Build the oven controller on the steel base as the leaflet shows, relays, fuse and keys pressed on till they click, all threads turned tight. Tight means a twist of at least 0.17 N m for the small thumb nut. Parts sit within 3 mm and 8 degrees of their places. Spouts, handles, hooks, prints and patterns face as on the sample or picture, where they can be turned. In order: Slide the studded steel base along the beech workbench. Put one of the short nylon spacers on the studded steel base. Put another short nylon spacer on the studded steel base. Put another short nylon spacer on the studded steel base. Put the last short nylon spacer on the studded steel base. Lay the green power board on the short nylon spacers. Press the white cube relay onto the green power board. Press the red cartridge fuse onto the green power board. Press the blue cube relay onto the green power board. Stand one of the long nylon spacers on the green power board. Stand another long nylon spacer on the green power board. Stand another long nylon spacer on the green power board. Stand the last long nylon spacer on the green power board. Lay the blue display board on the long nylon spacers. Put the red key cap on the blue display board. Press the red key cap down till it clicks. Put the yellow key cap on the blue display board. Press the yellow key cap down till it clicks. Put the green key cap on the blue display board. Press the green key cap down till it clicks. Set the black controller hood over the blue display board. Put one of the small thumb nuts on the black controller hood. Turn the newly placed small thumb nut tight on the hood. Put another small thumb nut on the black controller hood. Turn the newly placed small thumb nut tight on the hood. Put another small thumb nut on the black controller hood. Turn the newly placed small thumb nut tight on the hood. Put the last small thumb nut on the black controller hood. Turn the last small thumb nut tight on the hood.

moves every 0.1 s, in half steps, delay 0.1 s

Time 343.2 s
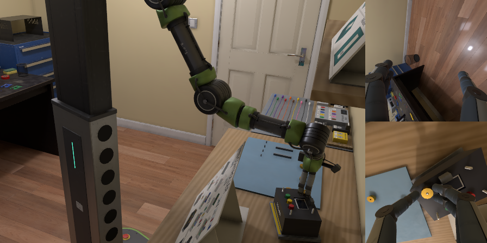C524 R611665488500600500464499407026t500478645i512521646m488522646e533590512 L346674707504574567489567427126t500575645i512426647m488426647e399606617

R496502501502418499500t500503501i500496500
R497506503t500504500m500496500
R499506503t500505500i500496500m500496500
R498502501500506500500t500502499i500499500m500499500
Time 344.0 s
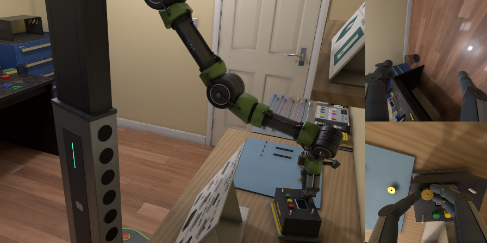C524 R611666488499600499480499402016t500483644i512515646m488518646e534589512 L346674707504574567489567427126t500575645i512426647m488426647e399606617

R499498498501626497500t500507498i500497499m500493498
R499498498501626497500t500507498i500496499m500492498
R499498498501624497500t500508498i500495499m500492498
R497498499500624500500
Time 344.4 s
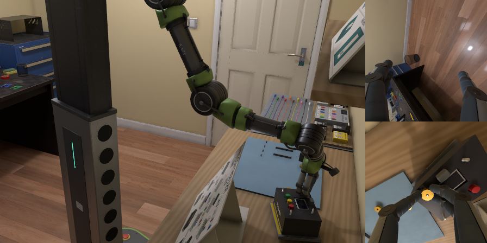C524 R612666488499600500419500442015t500484644i512515645m488517646e522597519 L345674707504574567489567427126t500575645i512426647m488426647e399606617

R498498501500626500500t500508497m500491497
R500498500499618498500i500495498
R500498500499584498500
hold
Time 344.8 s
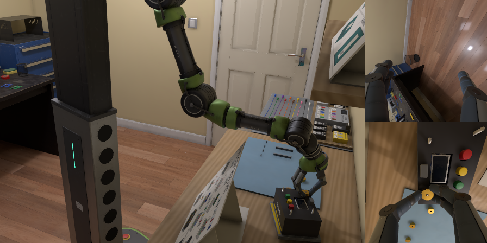C524 R612666487500600501401500510014t500484644i512515646m488517646e516601525 L346674707504574567489567427126t500575645i512426647m488426647e399606617

hold
hold
hold
R499492503t500506498m500493498
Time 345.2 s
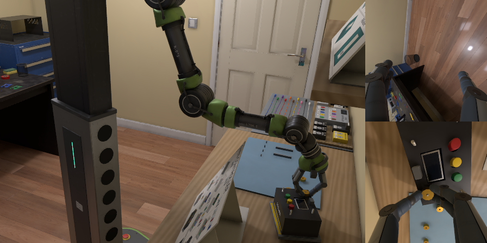C524 R612666487500600500402500521014t500485644i512515646m488517646e516601526 L345674707504574567489567427126t500575645i512426647m488426647e399606617

R499488503500492500500t500502499i500498499m500498499
R499488503500456500500t500499500i500501500m500501500
R499490503500416500500t500498500i500502500m500502500
R496494501500386500500t500497500i500503500m500503500
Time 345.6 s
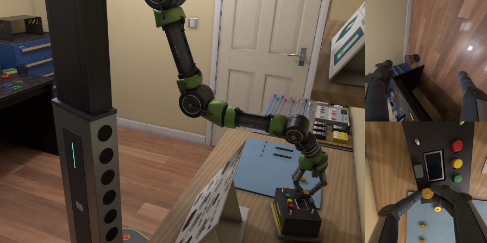C524 R612665488500600500400500501018t500483645i512517646m488518647e516600525 L346674707504574567489567427126t500575645i512426647m488426647e399606617

R498498501500376500500t500497500m500503500
R498498501500374500500
R500498500502374499500t500498500i500502500
R500498500502374499500m500501500
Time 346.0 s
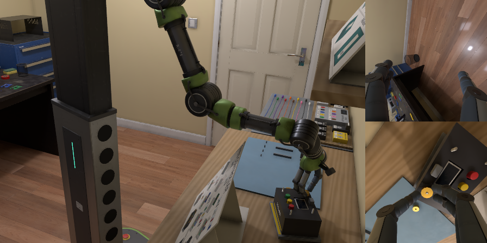C524 R611665488500600499426499433023t500480645i512519646m488521647e524596518 L345674707504574567489567427126t500575645i512426647m488426647e399606617

R500498500502376499500t500498500i500502500
R497498499502376499500t500498501
R496498501502382499500t500502501i500497500m500496500
R496502501500416500500t500504500i500496500m500495500
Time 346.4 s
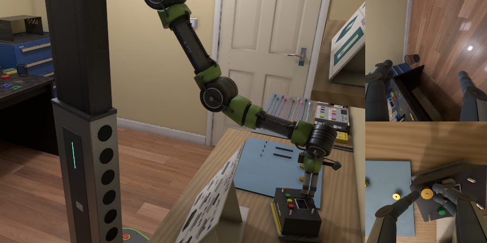C524 R611665488500600500491500400025t500478645i512521646m488521647e536587511 L346674707504574567489567427126t500575645i512426647m488426647e399606617

R497506503t500505500m500495500
R496508501t500504500i500496500m500496500
R496504501501506502500t500502499i500499500m500498499
R498500501500544500500t500505498i500497499m500495498
